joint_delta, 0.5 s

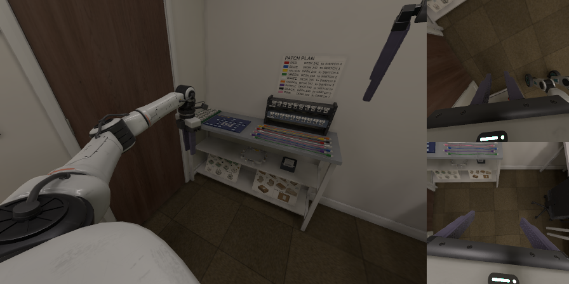R joints 130 -8 -90 37 -76 99 -141, 563 35 519, 40 6 -91, 14 -99 0, 128. L joints 72 69 -56 60 -105 102 -13, 457 610 188, 0 1 -100, 0 -100 -1, 36. Torso joints 392. Base. Camera 130 68 587, 57 65 -50, 75 -66 0

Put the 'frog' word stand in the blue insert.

R502501501505500501503500 L498503501503502498501500 B465500516
